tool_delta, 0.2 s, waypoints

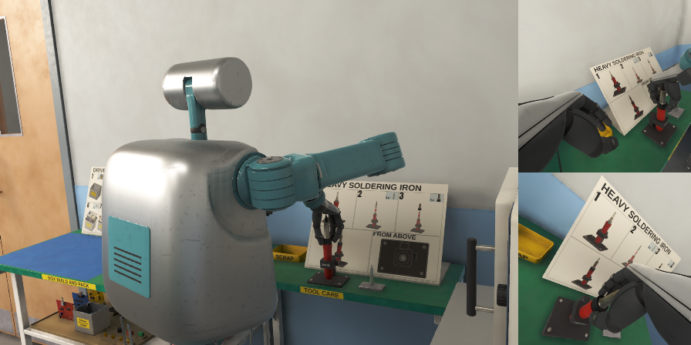R 173 453 1418, -1 100 -1, 79 1 61, 30, tips 16 24 124, 22 70 125, 5 68 125. L -9 387 1521, 39 86 -31, -72 8 -69, 21, tips 15 -29 124, 21 -65 126, 4 -65 125. Base. Camera 586, -1 17 99, 100 7 0

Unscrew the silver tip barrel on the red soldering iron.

R500501499499501555502t499499500m500502500 L500500500t500501500i500500500m500500500 B500500500
